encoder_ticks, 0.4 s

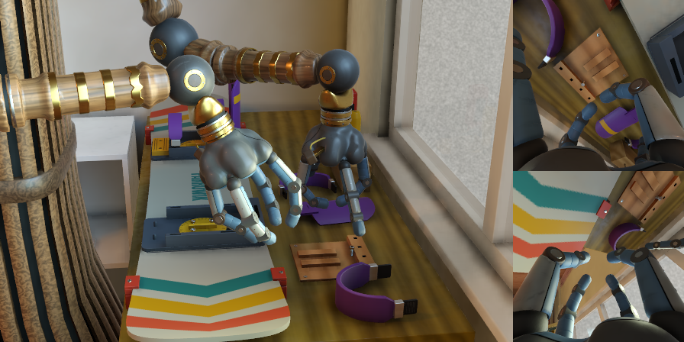R joints -27 -43 17 133 -2 -67 31, 375 -319 187, 45 -12 -88, 86 -21 47, 51, tips 0 -35 179, 35 0 179, 0 35 179, -35 0 179. L joints -23 14 -19 83 5 -96 51, 523 -99 114, -1 0 -100, -99 -17 1, 15, tips 0 17 163, 146 0 157, 0 -17 163, -146 0 157. Torso joints 576. Base. Camera 264 -1424 743, 7 92 -38, 100 -8 -1
1746,1563,2247,3558,2020,1287,2395,51,0,-35,179,35,0,179,0,35,179,-35,0,179,1791,2205,1835,2987,2100,959,2628,15,0,17,163,146,0,157,0,-17,163,-146,0,157,576,0,0,2048

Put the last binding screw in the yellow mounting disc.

1746,1562,2246,3559,2019,1288,2396,51,0,-35,179,35,0,179,0,35,179,-36,0,179,1780,2265,1841,2818,2112,1077,2634,14,0,17,163,147,0,157,0,-17,163,-146,0,157,576,0,0,2048
